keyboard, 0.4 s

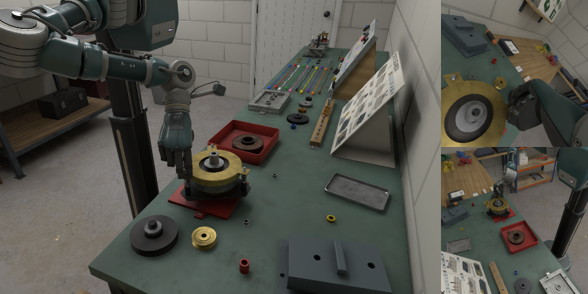R -93 412 597, 0 100 1, 2 1 -100, 21, tips 14 29 125, 24 64 125, 6 65 125, -10 41 64, -22 40 57. Base. Camera 534, -1 51 86, 100 2 0

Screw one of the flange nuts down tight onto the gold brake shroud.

> q46 ring 0 0 2 little 1 -1 3
